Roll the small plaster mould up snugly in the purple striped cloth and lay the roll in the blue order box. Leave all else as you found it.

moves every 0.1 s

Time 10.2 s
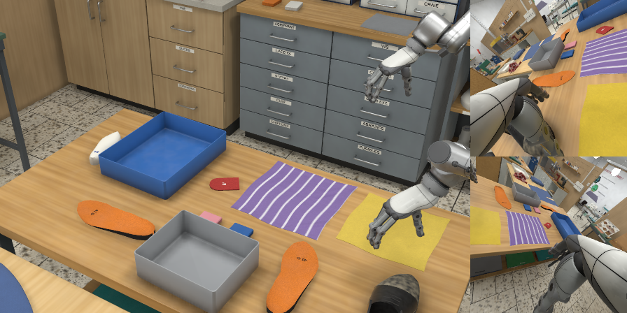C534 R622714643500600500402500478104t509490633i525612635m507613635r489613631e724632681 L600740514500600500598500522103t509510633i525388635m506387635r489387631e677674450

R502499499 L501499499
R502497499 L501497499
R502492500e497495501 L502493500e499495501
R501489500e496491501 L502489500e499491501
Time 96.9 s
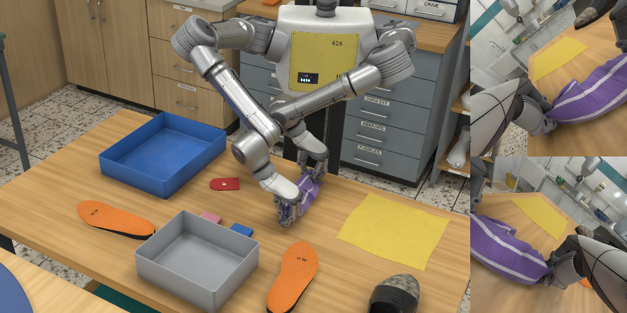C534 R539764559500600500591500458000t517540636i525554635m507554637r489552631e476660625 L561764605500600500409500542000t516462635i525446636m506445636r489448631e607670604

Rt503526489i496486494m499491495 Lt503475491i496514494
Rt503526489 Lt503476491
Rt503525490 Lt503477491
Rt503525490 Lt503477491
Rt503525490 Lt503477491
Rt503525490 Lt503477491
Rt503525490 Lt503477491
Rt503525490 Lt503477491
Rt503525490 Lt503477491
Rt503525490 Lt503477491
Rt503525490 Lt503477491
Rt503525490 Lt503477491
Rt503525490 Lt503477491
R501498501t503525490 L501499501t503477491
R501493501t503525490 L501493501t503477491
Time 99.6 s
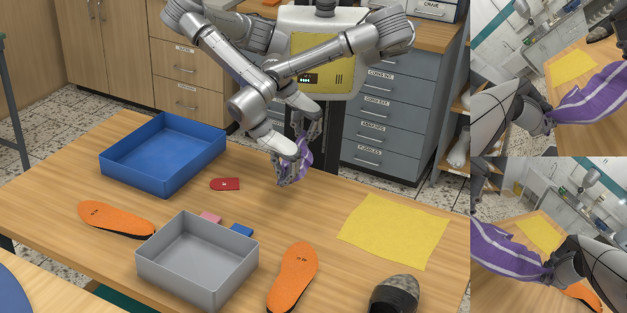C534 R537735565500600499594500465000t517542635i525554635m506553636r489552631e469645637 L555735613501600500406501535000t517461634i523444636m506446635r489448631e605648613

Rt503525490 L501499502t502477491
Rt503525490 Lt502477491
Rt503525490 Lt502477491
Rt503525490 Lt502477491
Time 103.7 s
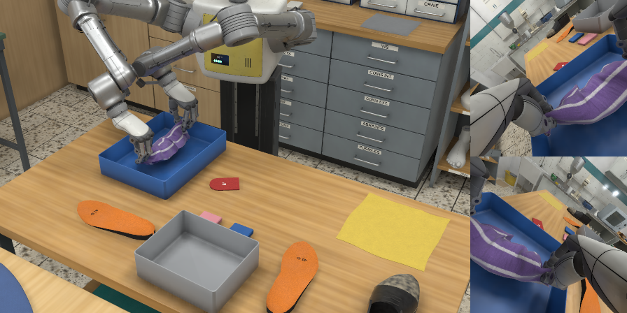C534 R435751613500600500585500448000t517542635i524554635m506553636r489552631e383655693 L461752657501600500415500552000t517461634i523444636m506446635r489448631e506659644

R501522501t503525490e501515491 L501522502t502477491
R500517501t503525490e501513492 L501516501t502477491
R501513501t503525490 L501514501t502477491
R502511501t503525490 L502512501t502477491
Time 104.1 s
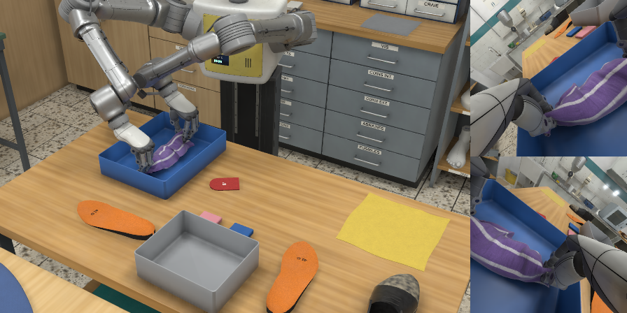C534 R434760613500600500585500448000t517542635i524554635m506553636r489552631e383659690 L461760657500600500415500552000t517461634i523445636m506446635r489448631e504665644

R502510501t503525490 L502510501t502477491
R501507501t503525490 L501506500t502477491
Rt503525490 Lt502477491
Rt503525490 L501500501t502477491
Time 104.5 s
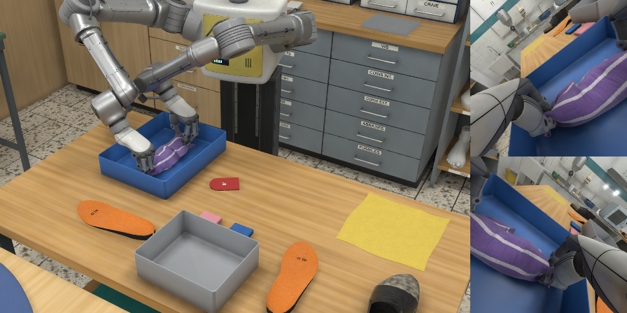C534 R435763613500600500585500448000t517542635i524554635m506553636r489552631e384661689 L461763657500600500415500552000t517461634i523445636m506446635r489448631e503667644

Rt503525490 Lt502477491
Rt503524490 Lt502477491
Rt502518493i498492497m500496497r500504501 Lt501483494i500510496m500501499r500496501
R501498501t499498499i501512502m501515501r500520502 L501498501t499502499i502491501m501487501r500483503
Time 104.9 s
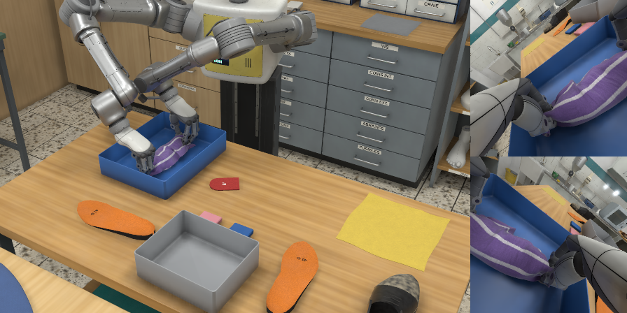C534 R435763613500600500585500448000t517542635i524555636m506554636r489555632e383661689 L461763657500600500415500552000t517460634i525444636m506444635r489446632e503667644

R501497501t496475500i501529502m501527501r500530501 Lt496523500i501474501m500469501r500466501
R502497500t495471500i501534499m500530500r500529499 L501497500t495530500i501468499
R502497500t496474499i499523498m499518498r500516499 L502497500i499476499m499485500r500485498
R502497501t498488499i499511498m499512498r500510499 L502497501i499488498m500490499r500491499
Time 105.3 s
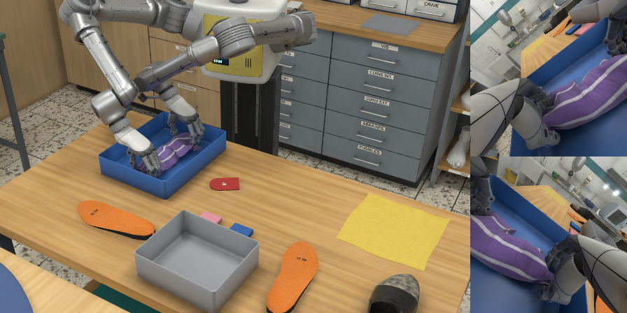C534 R435762613500600500585500448057t513514634i525588636m506585636r488587632e384661689 L461763657500600500415500552058t512488634i525412636m506416636r489414632e504667644

R501497501 L501497501t500503500r500494499
R501497501r500504499 L501497501
R501496501 L501497501
R502495501 L501496500
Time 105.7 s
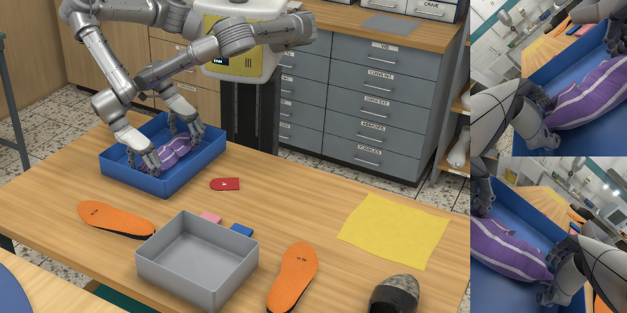C534 R434761613500600500585500448064t512511634i525591635m506591635r488591631e383660690 L461762657500600500415500552064t512489634i524409635m506409635r489409631e504666644

R502491501 L501491500
R501484501 L502484501
R501474501e500490505 L502474501
R502463501e500485508 L501464501
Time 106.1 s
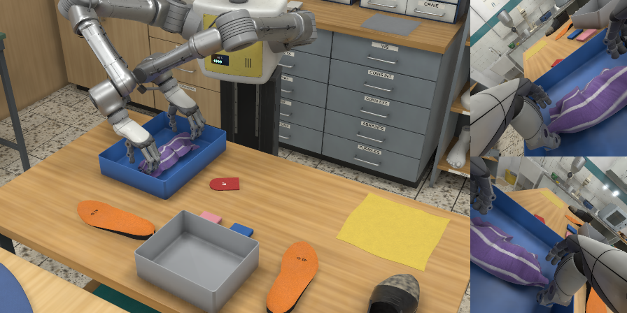C534 R434753613500600500585500448064t512511634i525591635m506591635r488592631e383656692 L461753657500600500415500552064t512489634i524409635m506409635r489409631e505662644

R503455503e499481512 L502456503
R504451507e499479515 L504451507
R508454515e500476518 L508454514
R513461524e500475520 L512462524e509472510
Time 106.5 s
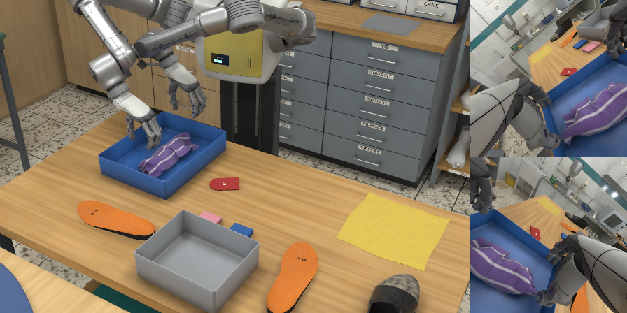C534 R437734617500600500585500448064t512511634i525591635m506591635r488592631e383645699 L463734662500600500415500552064t512489634i524409635m506409635r489409631e511649646

R513472525e500479518 L513473526e504470515
R510483520e500487512 L510483521e502477514
R506492512e500495505 L506492511e501489507
R503498504e500500501 L503497503
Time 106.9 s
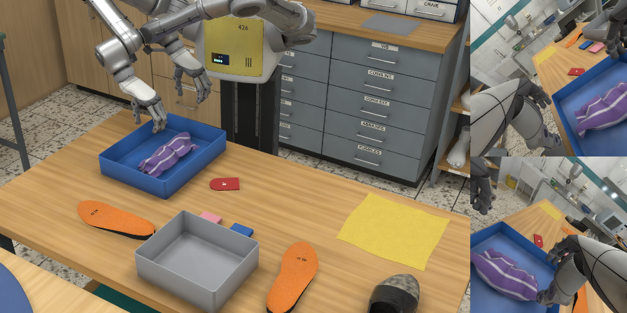C534 R440727625500600500585500448064t512511634i525591635m506591635r488592631e383638706 L467727669500600500415500552064t512489634i524409635m506409635r489409631e512639652

Re500502498
hold
hold
hold
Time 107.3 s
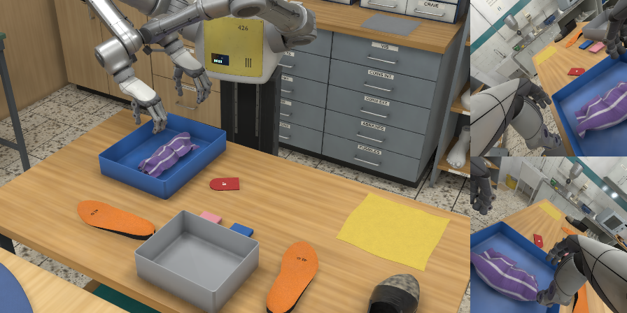C534 R440727625500600500585500448064t512511634i525591635m506591635r488592631e383638706 L467727669500600500415500552064t512489634i524409635m506409635r489409631e512639652

R501498502
L501500502
hold
hold
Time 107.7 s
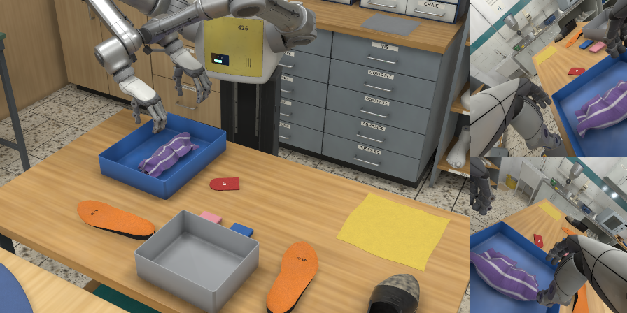C534 R440727625500600500585500448064t512511634i525591635m506591635r488592631e383638706 L467728669500600500415500552064t512489634i524409635m506409635r489409631e512639652

hold
hold
hold
hold
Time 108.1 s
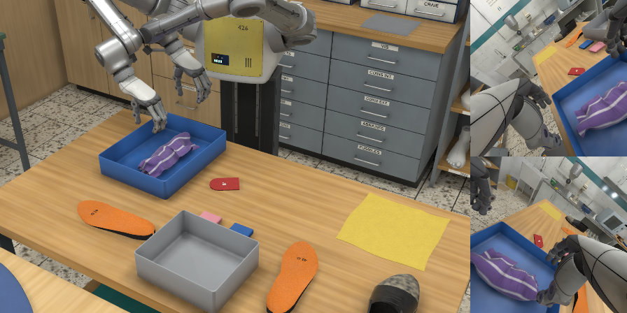C534 R440727625500600500585500448064t512511634i525591635m506591635r488592631e383638706 L467728669500600500415500552064t512489634i524409635m506409635r489409631e512639652

hold
hold
hold
hold
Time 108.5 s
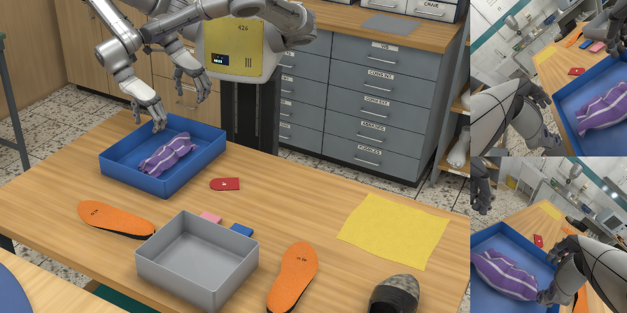C534 R440727625500600500585500448064t512511634i525591635m506591635r488592631e383638706 L467728669500600500415500552064t512489634i524409635m506409635r489409631e512639652

done
